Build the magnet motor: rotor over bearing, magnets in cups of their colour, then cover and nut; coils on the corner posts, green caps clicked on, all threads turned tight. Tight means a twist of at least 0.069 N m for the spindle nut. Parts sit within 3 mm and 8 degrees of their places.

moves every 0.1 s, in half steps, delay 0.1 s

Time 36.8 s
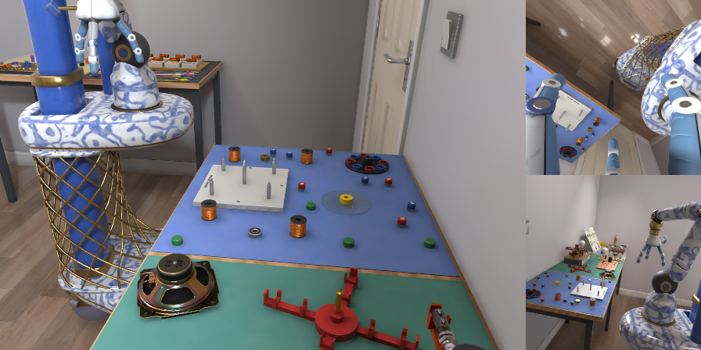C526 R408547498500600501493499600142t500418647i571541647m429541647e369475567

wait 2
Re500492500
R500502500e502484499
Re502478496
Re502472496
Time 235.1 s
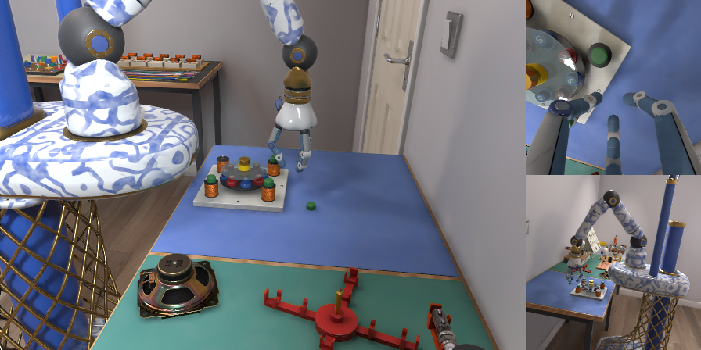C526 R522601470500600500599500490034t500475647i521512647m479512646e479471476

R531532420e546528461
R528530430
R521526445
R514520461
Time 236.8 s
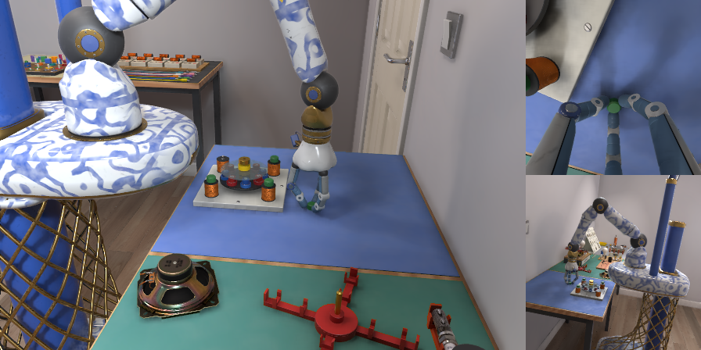C526 R530613452500600500599500490018t500485648i515509648m485509648e491480465

R498498500t500512493i483490489m517490490
R492476504t500513493i482490489m517490490
R485452511500496500500i483491490
R462440528
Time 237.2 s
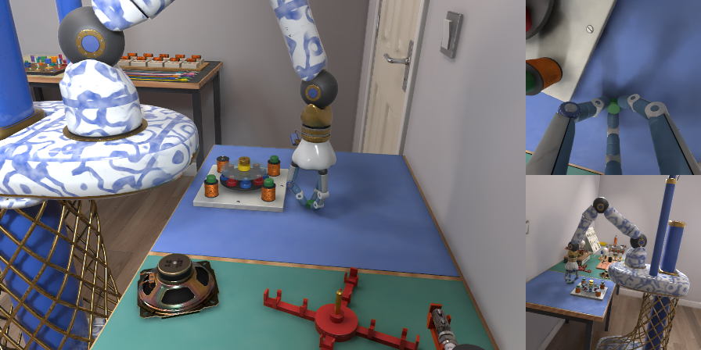C526 R528609453500600500600500490015t500486646i514508646m485508646e488476466

R441438544500496500500
R429446555500496502500m517491490
R424454559498496502500
R422460561498496502500
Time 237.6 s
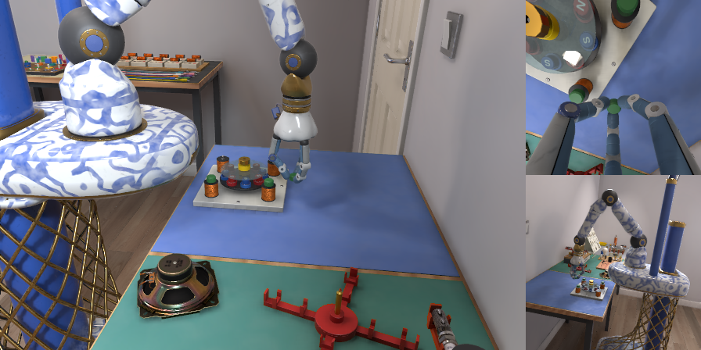C526 R515597463501600500600499494015t500486646i514508646m485508646e472463472

R420464563500496502500
R420468561500496502500
R418470561500494500500
R418476561
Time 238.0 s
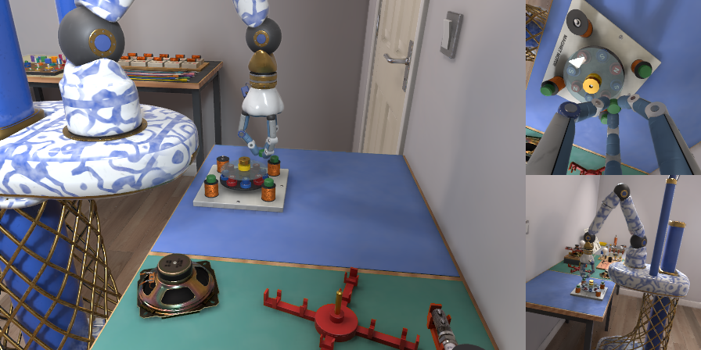C526 R497589477501600500600499497015t500486646i514508646m485508646e455455476

R420486563500496502500
R427508557500496502500
R441528546500496502500m518492490
R464538526502496502500
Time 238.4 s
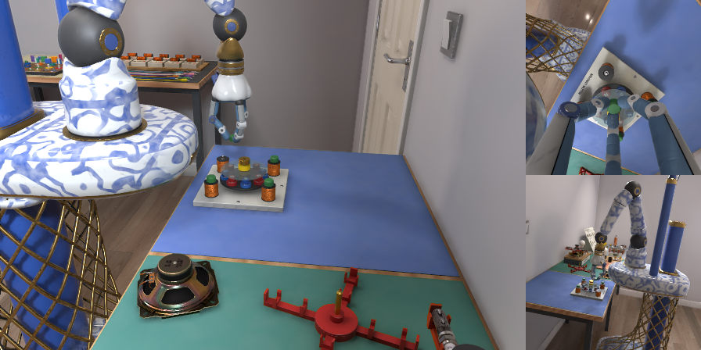C526 R480589490501600499600499500015t500486646i514508646m485508646e447454481

R483538511502496502500
R496524502
hold
hold
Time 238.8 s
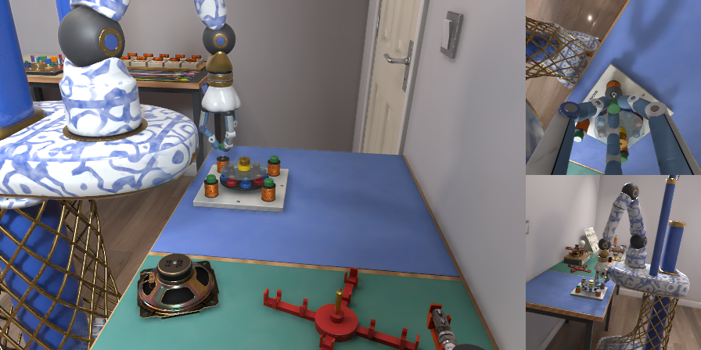C526 R476596493500600500600500502015t500486646i514508646m486509646e451457484

hold
R498512502
R496524504
R498522502
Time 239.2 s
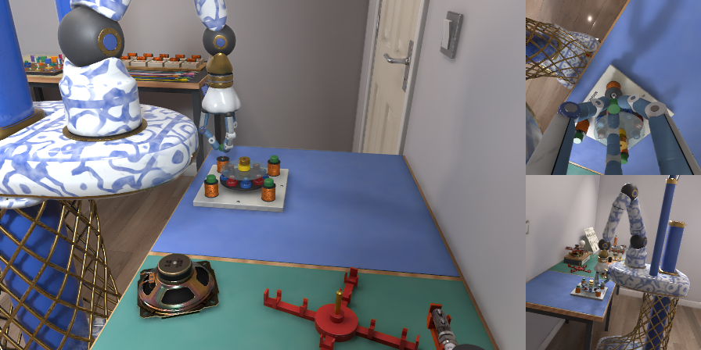C526 R476597493500600500600500502015t500486646i514508646m486509646e454458485

R498514500
R498510500
R500510500
hold
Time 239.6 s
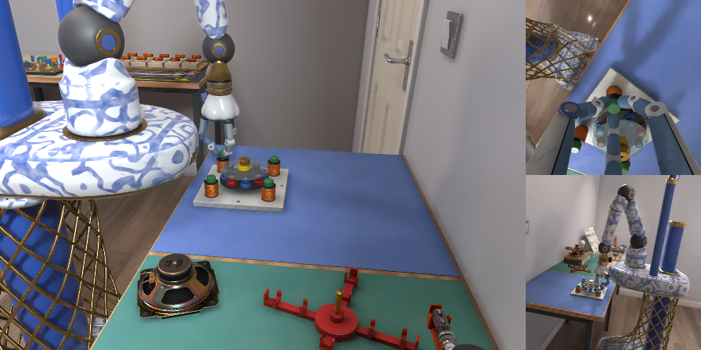C526 R476601493500600500600500502015t500486646i514508646m486509646e457460486

hold
hold
Rt500506498i491495496m509495496
Rt500499500i499500500m501500500
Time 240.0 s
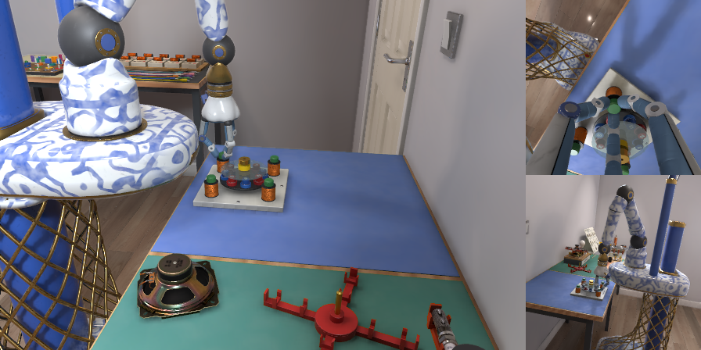C526 R476601493500600500600500502015t500486646i514508646m486509646e457460485

Ri501500500m499500500
Rt500499500i501501500m499501500
Rt500498499i501501499m498501499
Rt500497499i502501499
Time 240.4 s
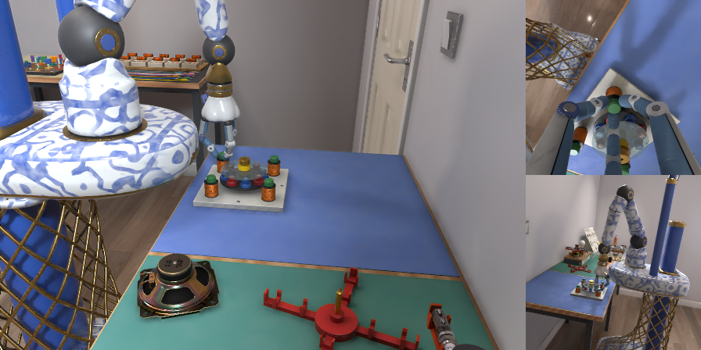C526 R476601493500600500600500502020t500484646i516509647m484510647e457460485

Rt500493500i506504500m494503500
Rt500493501i505503500m495503500
Rm496502500
hold
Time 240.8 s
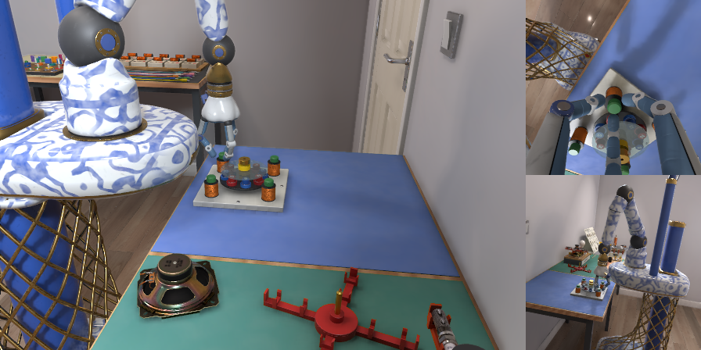C526 R476601493500600500600500502032t500477646i521512647m479512646e457460485

R500490500
R500474502
R495472512
R484484527
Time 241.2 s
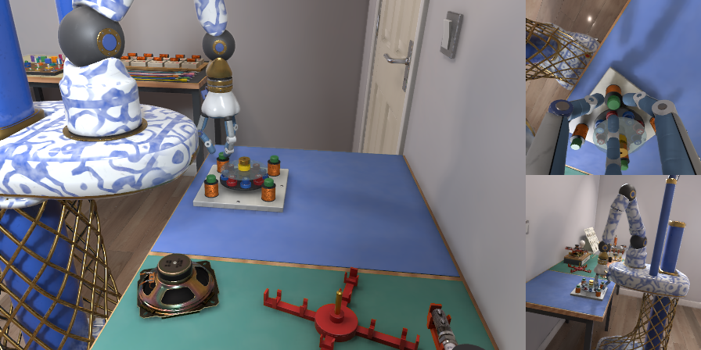C526 R475597494500600500600500502033t500476647i521512646m479512646e452458485

R484500529
R493514514
R498522502
R500522500
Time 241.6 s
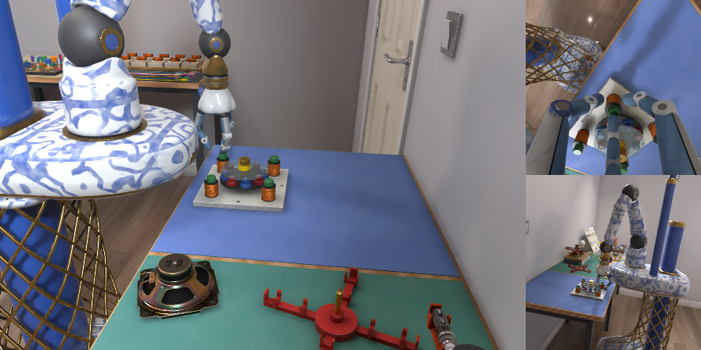C526 R474599498500600500600500502032t500476647i521512646m480511645e451459488

R498522502m499501502
R498520502m497501504
Rm496502506
Rm495502507
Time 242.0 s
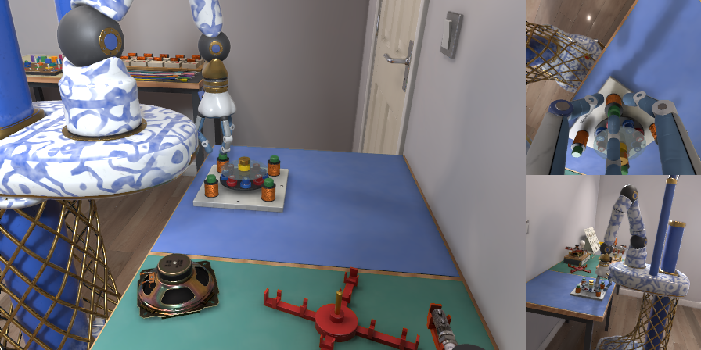C526 R474600497501600499600499502031t500476647i521512646m482511642e452460489

Rm494503508
Rm493503509
Rm492503509
R498508506t500506500i495497500m496501505
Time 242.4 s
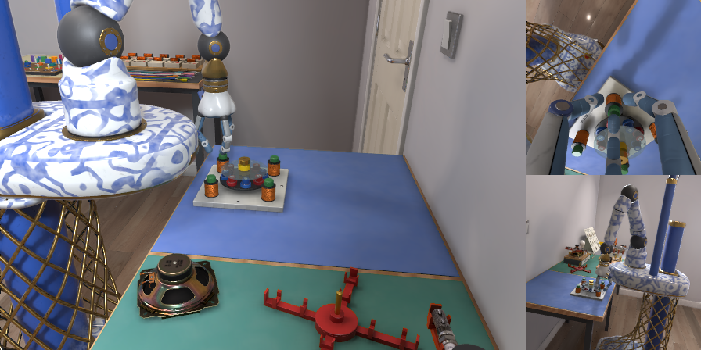C526 R474599497501600499600499502030t500476647i521512646m482511643e451460489

R498490506t500511500i490495500m502498504e490494495
R508478498502506502500t500512500i490494500m507495502e483488487
R523470483502522502500t500506500i495497500m510494500
R544470467502532502500t500504500i495497500m506497500
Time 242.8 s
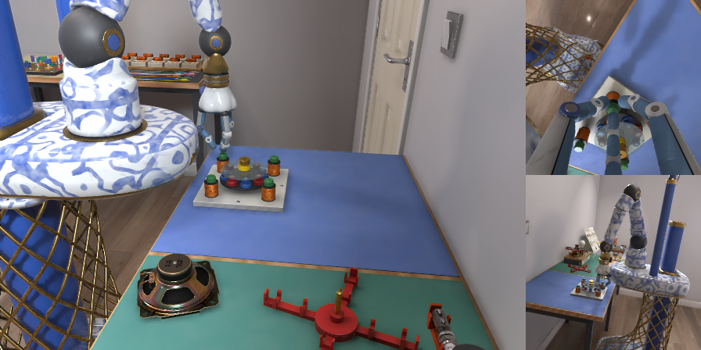C526 R475595496500600500600500495013t500487647i512507647m486508647e447457487

R565476454500534500500t500502499i498499499m502499499
R575482443500534500500t500507497i492496496m506497496
R576490441500534500500t500501500i499499500m502499500
R575504443498534500500i500500501
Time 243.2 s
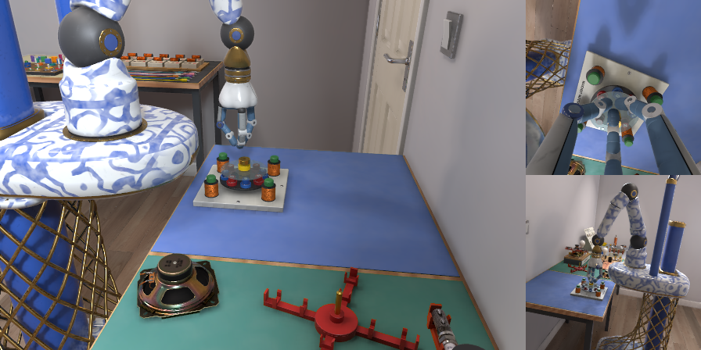C526 R491591485499600501595501469002t500492645i508505645m492505645e454457482

R565520450498534498500
R546532463500534498500
R523538481500534498500
R510530493500526500500
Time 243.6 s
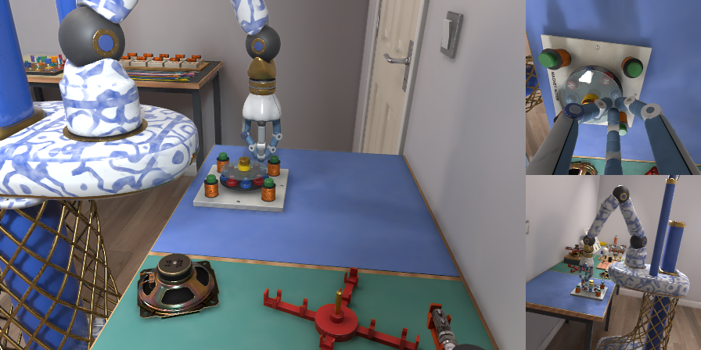C526 R502597476500600500583500445006t500489647i510506647m491506647e465463482

hold
hold
R498500500500500498500
hold
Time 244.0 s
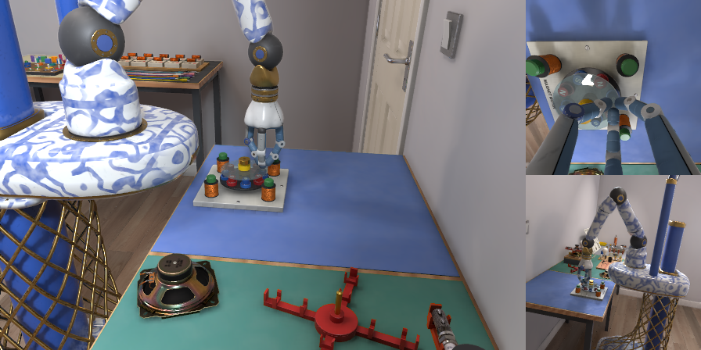C526 R502599476500600500580500441006t500489647i510506647m491506647e466464482

hold
R500508498
R498514498
R500512498
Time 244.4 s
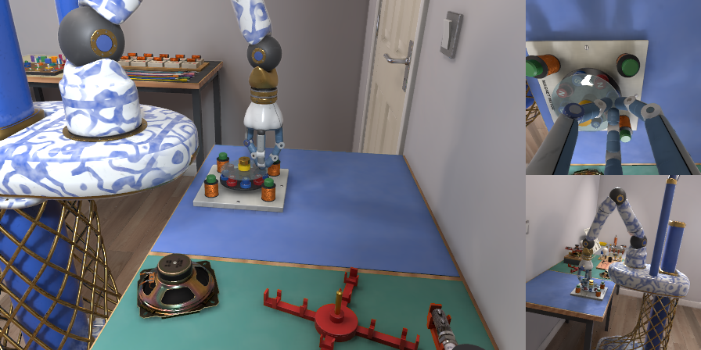C526 R502600476500600500580500440006t500490646i510506647m491506647e468465482

R498510500
R498508506t500499500m499500500
R499506510
R499506512t500498501
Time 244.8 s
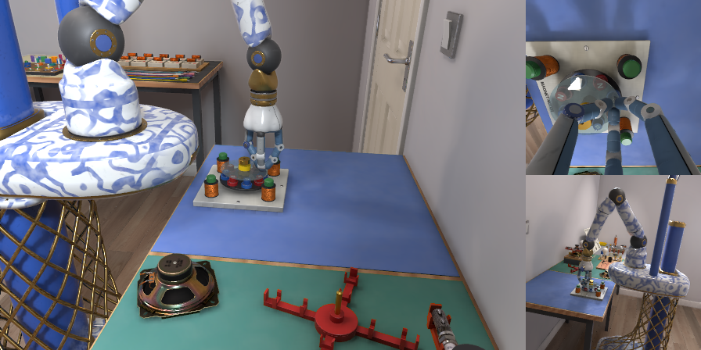C526 R502601477500600500580500441004t500491646i510506647m492506646e468466483

R497504512
R495504512t500497502m497500501
R495504512
R495504512t500496502
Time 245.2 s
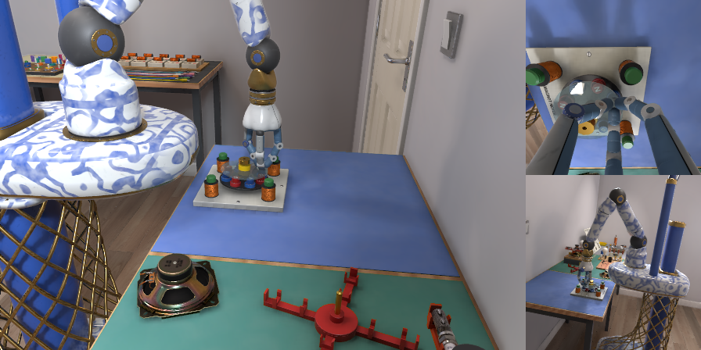C526 R501601480500600500580500441004t500491646i510506647m492506646e467466484

R493504512500498500500m496499501
R493504510500488500500t500495502
R493504510500480500500m496499502
R494504506500484500500
